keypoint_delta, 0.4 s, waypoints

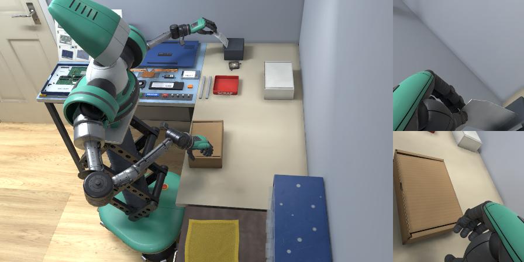R -99 1232 1022, -2 100 -2, 75 3 66, 36, tips 15 22 124, 21 72 125, 4 73 125, -12 73 121, -27 75 109. L -3 1211 1892, 80 57 18, -58 81 6, 0, tips 15 -42 124, 20 -53 125, 4 -54 124, -12 -47 121, -28 -50 110. Base. Camera 2170, -6 73 68, 100 9 0

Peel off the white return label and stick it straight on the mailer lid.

R500500501504501503497501497t500501500i500500500m500500500r500500500l500501500 L485483433504502459503502453t501494497i500505498m500501500r500500500l500500500 B500499500
